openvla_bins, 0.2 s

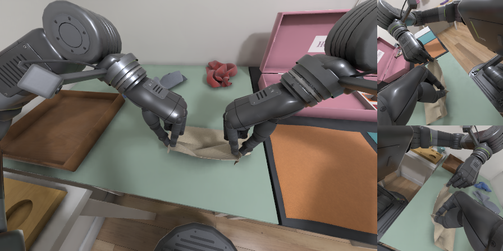R 103 51 264, 4 75 66, -98 -10 17, 0, tips 15 38 126, 17 51 126, 6 45 63, -10 43 56, -22 42 51. L -41 37 287, 4 75 66, -98 -10 17, 0, tips 14 -39 125, 16 -52 126, 7 -45 63, -10 -43 56, -22 -42 51. Base. Head 12 32. Camera 1115, -7 -61 -79

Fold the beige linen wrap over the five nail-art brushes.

131 111 138 118 126 130 0 128 128 128 128 128 128 128 128 128 128 128 128 128 128 128 132 111 137 119 128 129 1 128 128 128 128 128 128 128 128 128 128 128 128 128 128 128 128 128 128 128 128
